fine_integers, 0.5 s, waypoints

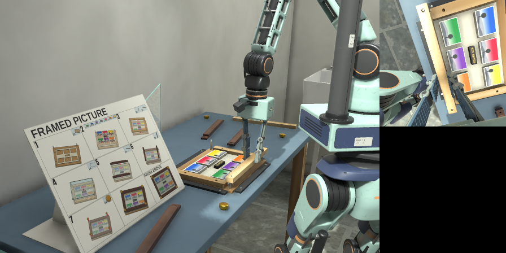R 74 315 62, 1 0 -100, 61 79 0, 23. Base. Camera -1103 680 516, 95 -13 -29, -13 -99 2
7445,31520,6153,10090,29701,22,2311,0,0,0

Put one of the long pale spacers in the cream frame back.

7407,31523,4904,10062,29716,19,1227,-21,15,0
